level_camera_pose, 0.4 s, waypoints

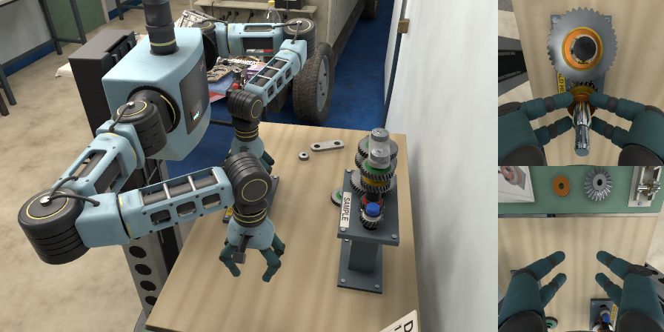R -23 661 556, 0 100 0, -97 0 24, 43, tips 19 -30 131, 19 29 131, -19 30 131, -19 -30 131. L -34 721 913, -1 100 0, 97 1 -24, 17, tips 19 17 109, 19 -17 108, -19 -18 109, -19 18 109. Base. Camera 828, -3 60 80, 100 5 0
R494665389500600500403500524043t500500500i500500500m500500500r500500500 L492680478499600500597501476017t500500500i500500500m500500500r500500500 B500500500

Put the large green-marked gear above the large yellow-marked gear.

L492658478500600500597501476033t500508500i500492501m500493501r500508501
